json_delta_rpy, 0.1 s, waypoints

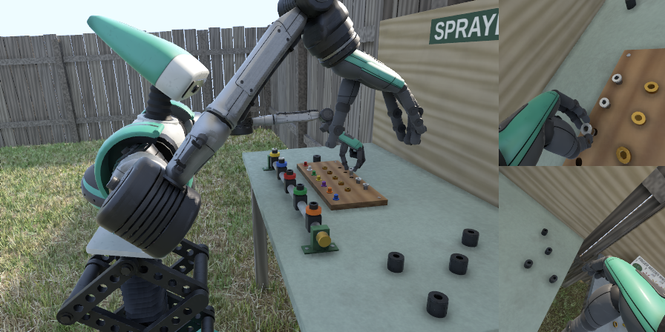R 453 -398 356, 1 0 -100, 100 0 1, 96, tips 15 -12 123, 21 106 124, 4 106 125, -13 107 122, -28 104 102. L 724 299 62, 1 0 -100, -85 53 -1, 15, tips 15 -30 124, 24 -61 126, 6 -59 125, -10 -40 62, -22 -40 57. Base. Camera 217 -891 485, 9 95 -31, 99 -11 -5

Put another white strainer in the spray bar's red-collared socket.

{"right": {"position": {"x": 0.1, "y": 0.3, "z": 0.2}, "rotation": {"roll": 0.2, "pitch": 0.4, "yaw": 0.0}, "thumb": {"thumb_x": 0.0, "thumb_y": 0.1, "thumb_z": 0.0}, "index": {"index_x": 0.0, "index_y": -0.1, "index_z": 0.0}}, "left": {"position": {"x": -31.8, "y": -12.5, "z": 36.7}, "rotation": {"roll": 0.0, "pitch": 0.5, "yaw": 0.1}, "grip": 0.00, "thumb": {"thumb_x": 0.4, "thumb_y": -4.5, "thumb_z": -1.3}, "index": {"index_x": -0.3, "index_y": 2.6, "index_z": -1.1}, "middle": {"middle_x": -0.1, "middle_y": 1.8, "middle_z": -0.7}, "ring": {"ring_x": 0.0, "ring_y": -0.5, "ring_z": -0.8}, "little": {"little_x": 1.0, "little_y": 0.0, "little_z": -1.5}}, "base": {"forward": -0.4, "left": -0.5, "turn_left": 0.0}}
